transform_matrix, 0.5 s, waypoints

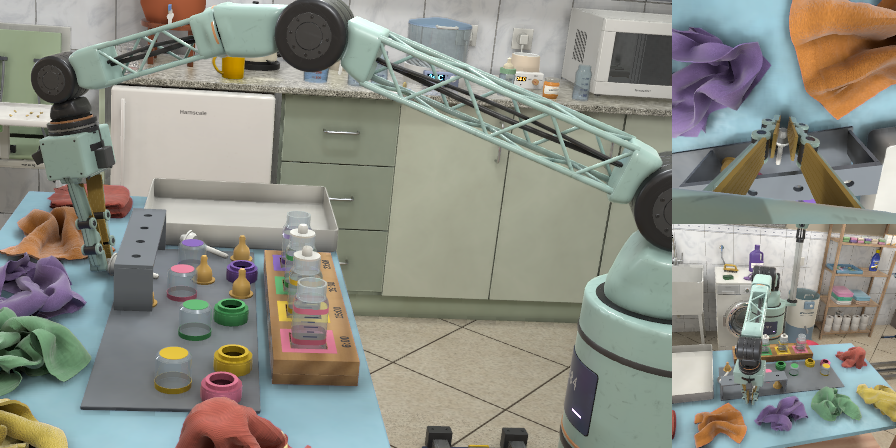R 990 -265 33, -21 7 -97, -31 -95 0, 16. Base. Camera 732 1453 683, -10 -95 -31, -99 8 8
matrix: 0.925 -0.315 -0.213 0.990 -0.307 -0.949 0.071 -0.265 -0.225 -0.001 -0.974 0.033; gripper: 0.016
base: 0.000 0.000 0.000

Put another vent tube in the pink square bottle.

matrix: 0.900 -0.388 -0.197 0.993 -0.379 -0.922 0.084 -0.265 -0.214 0.000 -0.977 0.037; gripper: 0.011
